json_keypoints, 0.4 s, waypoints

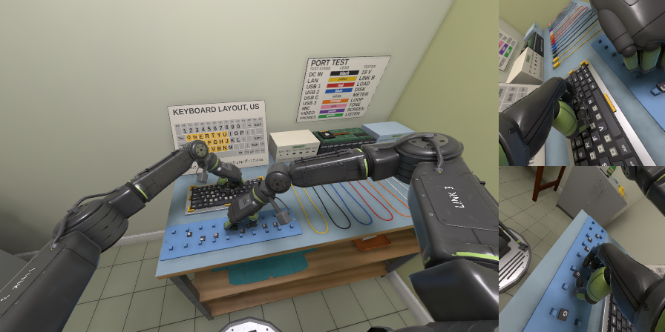R 389 -53 15, 2 0 -100, 0 100 0, 11, tips 17 28 107, 18 66 107, 6 43 74, -10 40 66, -22 39 60. L 551 -43 18, -1 0 -100, 1 100 0, 4, tips 17 -33 106, 18 -59 108, 7 -45 62, -10 -43 56, -22 -42 51. Base. Camera 107 -18 516, 75 -16 -64, -20 -98 0
{"right": {"points": [386.7, -52.9, 134.8, 388.6, -69.0, 14.8, 388.6, -37.6, 14.7], "thumb": [17.4, 28.2, 106.6], "index": [17.9, 66.0, 107.5], "middle": [5.7, 43.2, 74.4], "ring": [-9.7, 39.8, 65.7], "little": [-21.6, 39.5, 59.5]}, "left": {"points": [551.7, -42.8, 137.6, 551.1, -30.8, 17.6, 550.8, -54.8, 17.6], "thumb": [17.2, -33.2, 106.2], "index": [18.1, -59.3, 108.4], "middle": [6.5, -45.0, 62.2], "ring": [-10.5, -42.6, 55.6], "little": [-22.1, -42.3, 50.9]}, "base": [0.0, 0.0, 0.000]}

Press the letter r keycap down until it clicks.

{"right": {"points": [386.9, -52.9, 127.6, 388.5, -69.1, 7.7, 388.8, -37.4, 7.6], "thumb": [17.5, 28.1, 106.7], "index": [17.9, 65.7, 107.3], "middle": [5.7, 43.3, 74.6], "little": [-21.2, 39.4, 58.9]}, "left": {"points": [554.7, -43.3, 131.8, 551.2, -33.2, 11.9, 551.2, -53.2, 11.9], "thumb": [17.3, -38.6, 102.8], "index": [19.3, -52.0, 104.6], "middle": [6.6, -44.2, 62.9], "ring": [-10.7, -42.8, 55.3], "little": [-21.7, -42.3, 50.9]}, "base": [-0.1, -0.2, 0.000]}
